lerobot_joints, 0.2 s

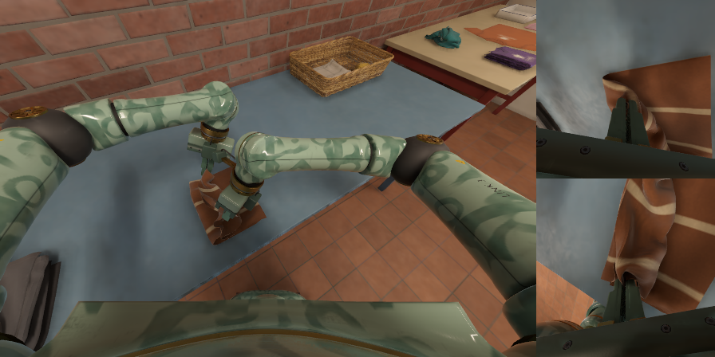R joints 79 11 -88 106 102 -80 52, 344 103 65, -19 42 -89, 86 -37 -36, 3. L joints 89 24 -93 83 140 -139 -67, 480 186 65, -30 35 -89, -6 -94 -35, 3. Torso joints 276. Base. Head 0 56. Camera 163 0 498, 56 0 -83, 0 -100 0
{"right_j1.pos": 78.9, "right_j2.pos": 11.1, "right_j3.pos": -88.0, "right_j4.pos": 105.8, "right_j5.pos": 102.3, "right_j6.pos": -80.2, "right_j7.pos": 51.8, "right_grip.pos": 3, "left_j1.pos": 89.4, "left_j2.pos": 24.3, "left_j3.pos": -93.2, "left_j4.pos": 83.0, "left_j5.pos": 139.6, "left_j6.pos": -139.1, "left_j7.pos": -66.6, "left_grip.pos": 3, "t1.pos": 275.7, "forward.pos": 0.0, "left.pos": 0.0, "turn_left.pos": 0.0, "pan.pos": 0.1, "tilt.pos": 56.0}

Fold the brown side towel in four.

{"right_j1.pos": 78.1, "right_j2.pos": 13.5, "right_j3.pos": -87.9, "right_j4.pos": 106.0, "right_j5.pos": 102.4, "right_j6.pos": -80.0, "right_j7.pos": 49.3, "right_grip.pos": 0, "left_j1.pos": 88.1, "left_j2.pos": 21.1, "left_j3.pos": -92.4, "left_j4.pos": 78.7, "left_j5.pos": 137.9, "left_j6.pos": -138.9, "left_j7.pos": -67.9, "left_grip.pos": 1, "t1.pos": 275.7, "forward.pos": 0.1, "left.pos": -0.1, "turn_left.pos": 0.0, "pan.pos": 0.1, "tilt.pos": 56.0}
